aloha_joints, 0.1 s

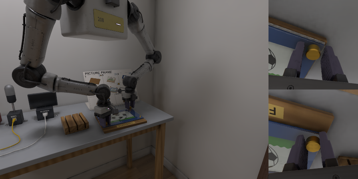R joints -35 9 -42 109 -17 -77 48, 64 -51 37, 0 0 -100, -7 -100 0, 24. L joints 12 49 -104 118 3 -67 -101, 48 213 43, -1 0 -100, 32 95 -1, 33. Torso joints 655. Base. Camera 567 -555 398, -51 82 -25, 85 53 0
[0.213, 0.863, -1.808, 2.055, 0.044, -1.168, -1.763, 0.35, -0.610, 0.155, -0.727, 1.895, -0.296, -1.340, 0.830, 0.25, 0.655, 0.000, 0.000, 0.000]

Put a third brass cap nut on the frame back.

[0.116, 0.879, -1.720, 2.119, 0.005, -1.228, -1.513, 0.38, -0.611, 0.156, -0.727, 1.896, -0.295, -1.340, 0.830, 0.00, 0.654, 0.000, 0.000, 0.000]
